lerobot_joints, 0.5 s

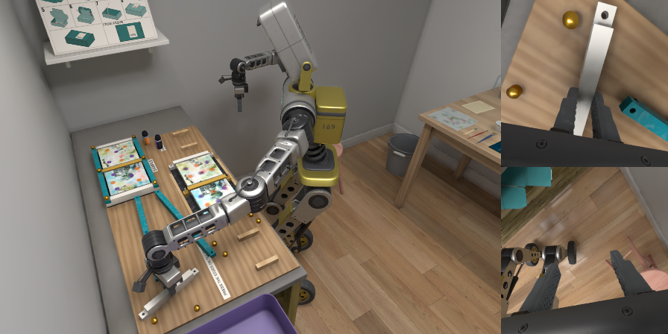R joints 74 79 -71 128 -91 94 39, 329 -310 133, 0 0 -100, 17 -99 0, 66. L joints 71 67 -76 36 -91 82 21, 408 657 47, 0 -1 -100, 80 -59 1, 19. Torso joints 403. Base. Camera 100 1150 944, 9 -77 -63, -99 -11 -1
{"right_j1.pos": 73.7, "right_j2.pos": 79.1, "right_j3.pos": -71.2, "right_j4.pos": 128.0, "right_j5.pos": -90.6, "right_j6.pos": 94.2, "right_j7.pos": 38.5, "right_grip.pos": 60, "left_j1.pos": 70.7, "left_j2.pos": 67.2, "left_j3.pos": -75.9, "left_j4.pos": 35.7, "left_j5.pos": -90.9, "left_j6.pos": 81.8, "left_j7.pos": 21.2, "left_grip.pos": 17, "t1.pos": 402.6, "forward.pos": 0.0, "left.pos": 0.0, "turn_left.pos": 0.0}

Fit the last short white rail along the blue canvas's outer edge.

{"right_j1.pos": 73.7, "right_j2.pos": 79.1, "right_j3.pos": -71.2, "right_j4.pos": 128.0, "right_j5.pos": -90.6, "right_j6.pos": 94.2, "right_j7.pos": 38.5, "right_grip.pos": 60, "left_j1.pos": 75.2, "left_j2.pos": 70.3, "left_j3.pos": -75.6, "left_j4.pos": 41.3, "left_j5.pos": -93.3, "left_j6.pos": 86.5, "left_j7.pos": 23.8, "left_grip.pos": 0, "t1.pos": 402.7, "forward.pos": -0.2, "left.pos": 0.1, "turn_left.pos": 0.0}
